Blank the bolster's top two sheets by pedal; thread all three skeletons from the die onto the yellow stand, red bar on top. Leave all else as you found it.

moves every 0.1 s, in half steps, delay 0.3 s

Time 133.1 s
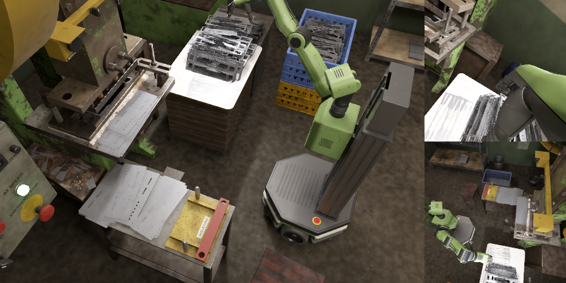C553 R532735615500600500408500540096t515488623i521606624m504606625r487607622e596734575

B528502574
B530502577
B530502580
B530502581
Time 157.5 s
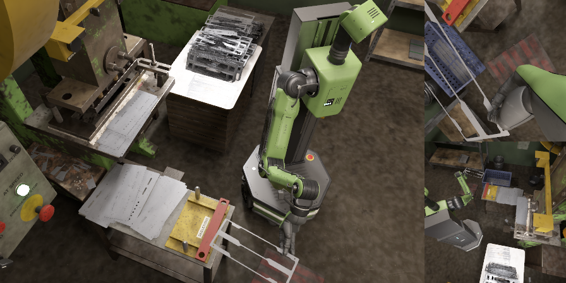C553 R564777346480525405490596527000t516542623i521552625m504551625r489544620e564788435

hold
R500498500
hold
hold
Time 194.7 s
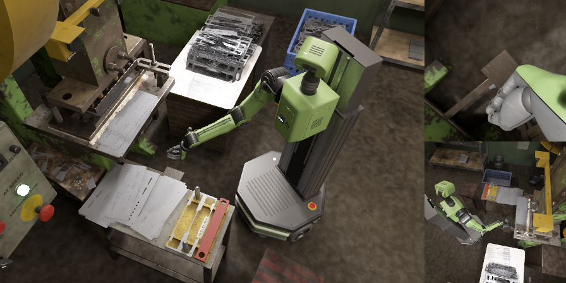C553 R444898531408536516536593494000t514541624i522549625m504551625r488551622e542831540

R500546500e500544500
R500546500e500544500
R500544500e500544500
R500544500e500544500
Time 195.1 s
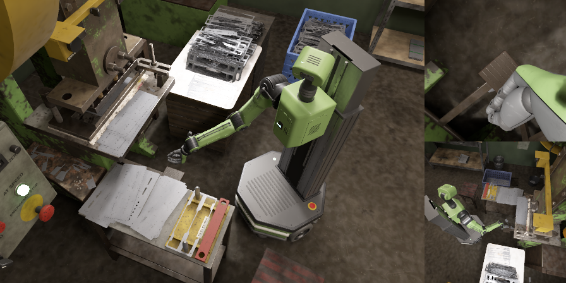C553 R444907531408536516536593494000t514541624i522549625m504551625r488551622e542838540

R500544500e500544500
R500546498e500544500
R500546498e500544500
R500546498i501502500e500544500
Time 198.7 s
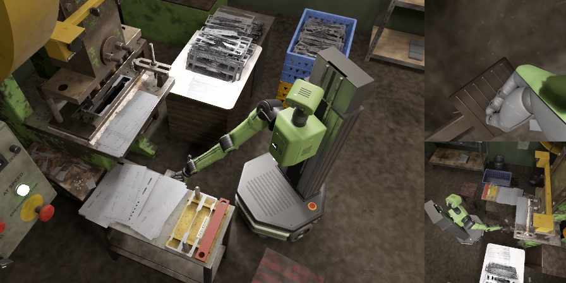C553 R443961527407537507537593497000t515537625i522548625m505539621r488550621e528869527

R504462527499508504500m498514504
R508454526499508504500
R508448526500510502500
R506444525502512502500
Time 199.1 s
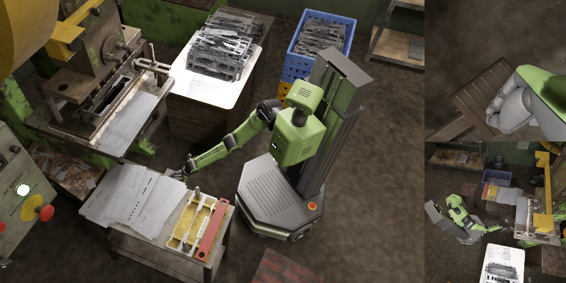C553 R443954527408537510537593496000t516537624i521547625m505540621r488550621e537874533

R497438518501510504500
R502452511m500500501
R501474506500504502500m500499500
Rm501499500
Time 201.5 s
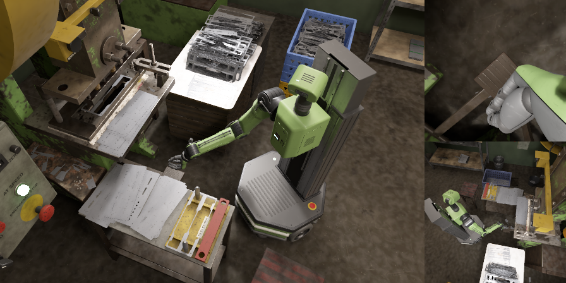C553 R445917531408535519535593492000t514538623i521548625m504551625r488551622e544856543

R500454500e500456500
R500454500e500456500
R500458500e500456500
R500458502e500458500
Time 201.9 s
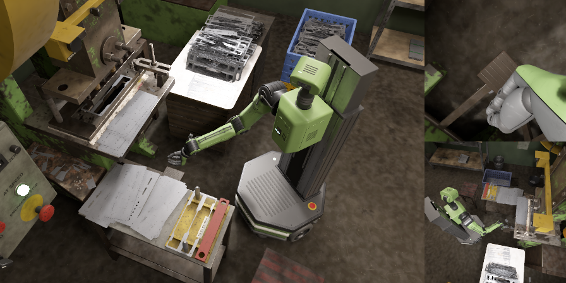C553 R445908531408535519535593492000t514538623i521548625m504551625r488551622e544846543

R500456500e500458500
R500454500e500458500
R500456500e500458500
R500456502e500458500
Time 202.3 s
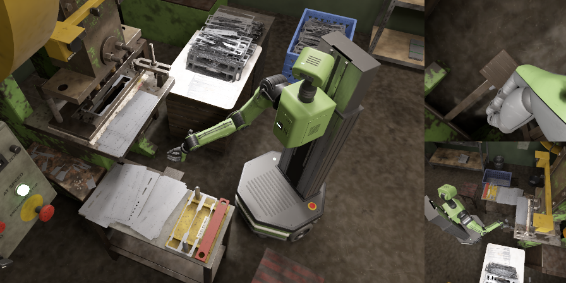C553 R445898531408536519535593492000t514538623i521548625m504551625r488551622e544836542

R500458502e500458500
R500456500e500458500
R500458500e500458500
R500458500e500458500
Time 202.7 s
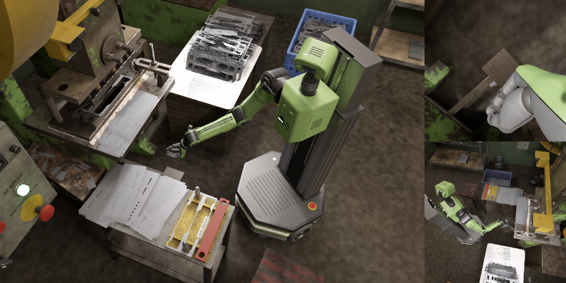C553 R445888531408535519535593492000t514538623i521548625m504551625r488551622e544827543

R500456500e500458500
R500456500e500458500
R500458500e500458500
R500462500e498458498
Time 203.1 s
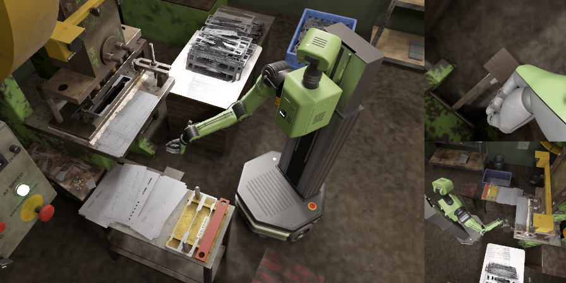C553 R445879531408535519535593492000t514538623i521548625m504551625r488551622e544818543

R500470500e497458495
R500478500e498468498
R500486500e500484500
hold
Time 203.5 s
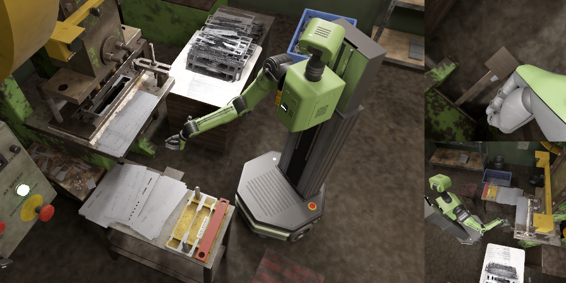C553 R445870531408536519535593492000t514538623i521548625m504551625r488551622e544808542

hold
hold
hold
R497472493t501503499i501503501
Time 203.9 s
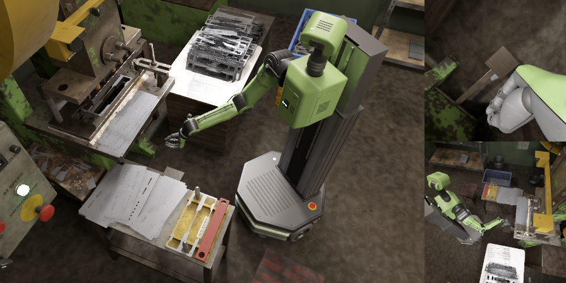C553 R445867531409536519535593492000t514538623i521548625m504551625r488551622e544804542

R496444485502502500500t501499499i501506501m500502500r500503500
R499420480502502502500t501492500i501511502m500508500r500508500
R504406478t501486500i501512500m500511500r500513500
R510398479502504502500i500513500m500510500
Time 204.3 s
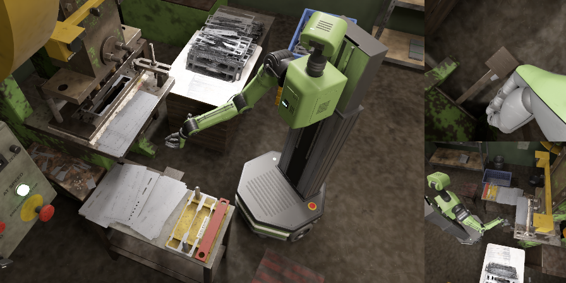C553 R444863530408535519535593492000t514539623i522549625m504551625r488551622e544804543

R516396480502504502500t500494501i500510499
R515396482501504504500t500500501i499506500
R513396486501504504500
R506394487501504504500t500502500
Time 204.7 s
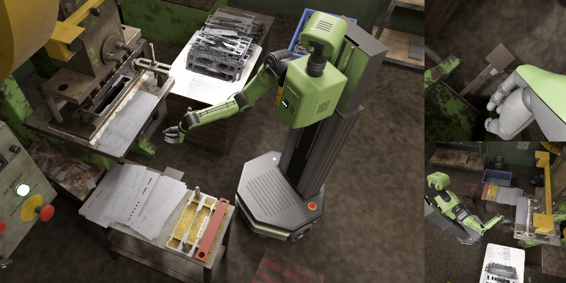C553 R446843525408534521533594492021t515526623i522561626m504563625r488564622e545803545

R498394487501502506500t500502500
R488394490501502506500
R481396495501504506500
R476398496501504506500t500501500
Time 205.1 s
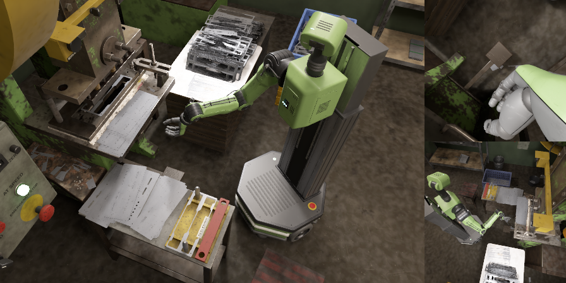C553 R448823522408532523531595492022t515527624i521564626m504564625r488564622e542802546

R468402499501504506500
R448414505501508504500
R427432514500510500500t500501500i500499499
R410458519499512496500
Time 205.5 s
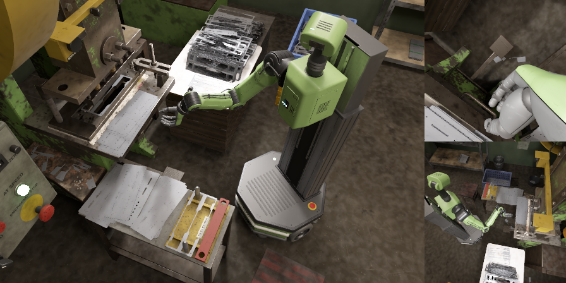C553 R445801520407527526526596493021t515528624i521564626m504564625r488564622e532798543

R403478524497512493500t500501501
R406494527498512489500
R412502530496510489500
R420506529496510489500
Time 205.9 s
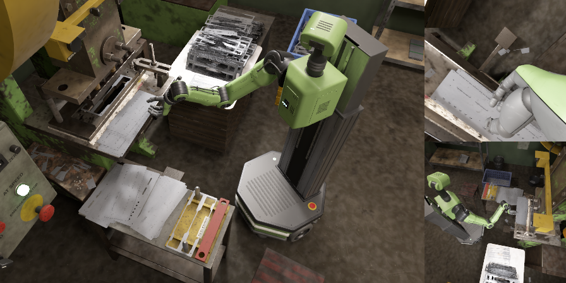C553 R430786523409527532526596491019t515529624i521563625m504564625r488564622e516788536

R428508528494508489500
R435508525494504489500
R441508522496500489500
R450510520495496491500
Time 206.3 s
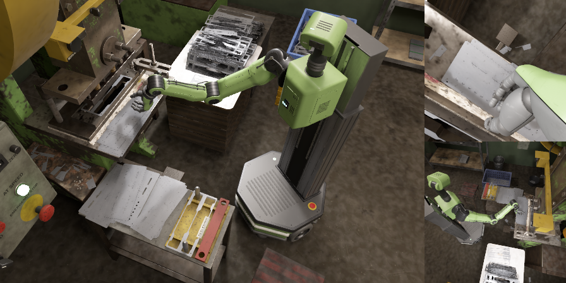C553 R411786530415535539532594486019t515530625i521563625m504564625r488564622e504775531

R456512519495494493500
R465514514495492493500
R476514508497492493500
R489518504499494496500
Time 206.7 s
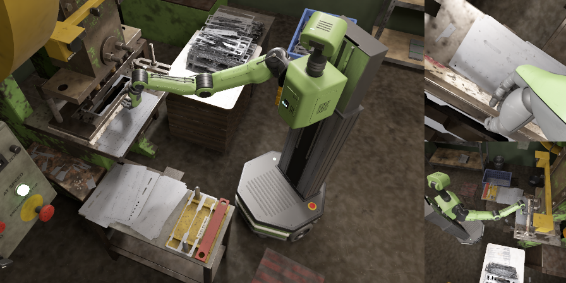C553 R399788535419544539540590482019t515530625i521563625m504564625r488564622e495760527

R496520501499496496500
R498516500i500503501
Ri500505502m500503502
R505510497499502496500t499501499i500506502
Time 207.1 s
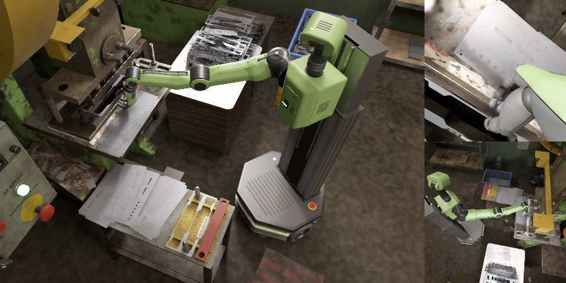C553 R393791537419548533544588482017t515530625i521561624m504563624r488564622e491748525

R511508494499508494500i500508503m500504503
R518508491497512493500m500504502
R522502488497512493500t500505499i500501500m501500500
R527500486497514493500i500498499m500499499
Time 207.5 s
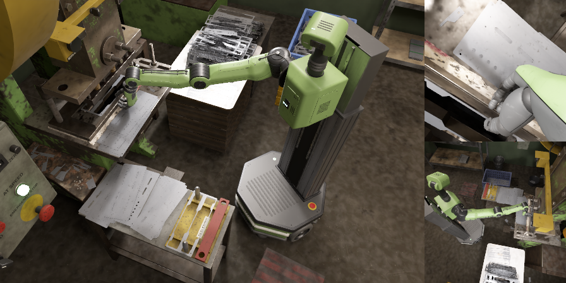C553 R394791537420550533546587481017t515528625i521559624m504562624r488564622e490746525

R527500486499514496500t501507499
R522496490500510498500
R514490490502506502500t500505499i500499500
R504486487503496509500
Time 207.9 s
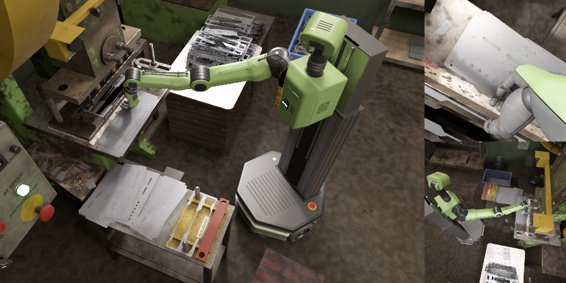C553 R399792534426554539548584474022t515528625i521565626m504564626r488564622e492751524

R495488479506486513500
R485494471507478517500t500498501
R480502464506474521500t500497501
R481504458506474521500
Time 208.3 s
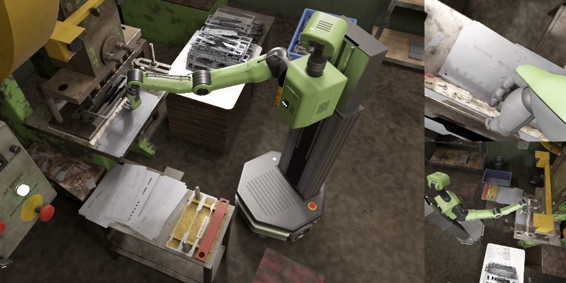C553 R401790532425552541545586475016t515533624i521564626m504564625r488564622e493756524

R483504457506474521500
R487502457507476519500t500499500
R490500462505478517500
R493498468506482515500
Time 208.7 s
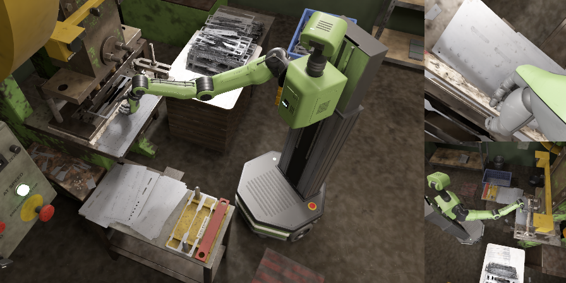C553 R397789525412538529536592486018t515531624i521564626m504564625r488564622e497764523

R496500475504486511500
R498500486
hold
hold
